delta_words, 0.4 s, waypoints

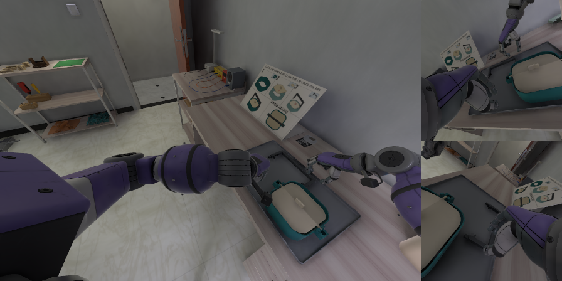R 405 475 300, 0 100 0, -42 0 91, 36, tips 15 21 124, 24 72 125, 6 73 125, -10 40 66. L 152 429 255, 11 99 8, -69 13 -71, 13, tips 15 -33 124, 24 -61 125, 6 -61 125, -10 -40 66. Base. Head 28 44. Camera 546, 0 69 72, 100 0 0

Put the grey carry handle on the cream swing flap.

R down 23 away 1 tipaway 0 close 11t500506500i500495500m500496500r501499500 L right 0 open 1t500500500i500499500r500500500 B500500500
